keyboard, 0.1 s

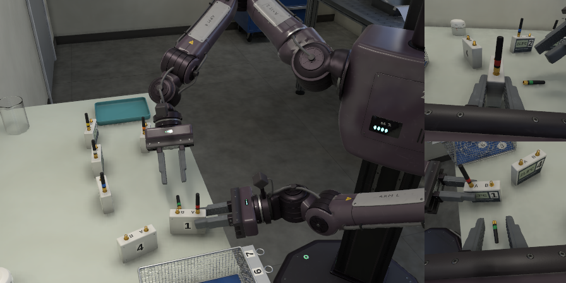R -83 616 759, 13 70 -70, -99 7 -11, 33. L -19 653 667, -98 21 -1, -1 0 100, 25. Camera 692, 1 56 83, 100 -1 0

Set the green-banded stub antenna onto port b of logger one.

R> d2 f5 w1 k1 q1 j1 L> x24
